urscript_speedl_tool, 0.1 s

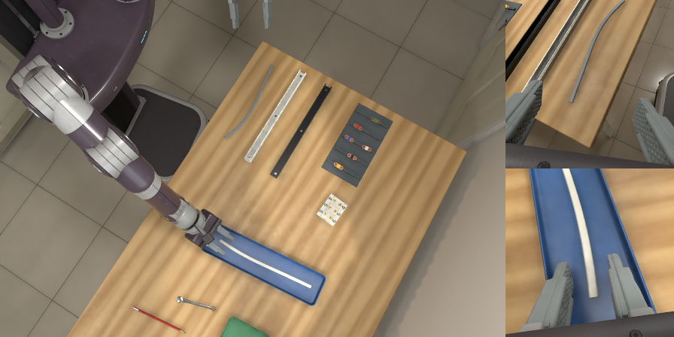R -93 1293 84, 57 73 -37, -54 -1 -84, 38. L -13 1165 726, 8 67 -74, -92 34 21, 94. Base. Camera 1318, -1 97 23, 100 1 0

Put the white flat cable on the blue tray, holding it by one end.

speedl(in_tool([0.043, 0.008, -0.054, 0.00, 0.00, 0.00]), a=5) # right
rq_move(152) # right
speedl(in_tool([0.000, 0.000, 0.000, 0.00, 0.00, 0.00]), a=5) # left
rq_move(0) # left
set_base([0.000, 0.000, 0.00])
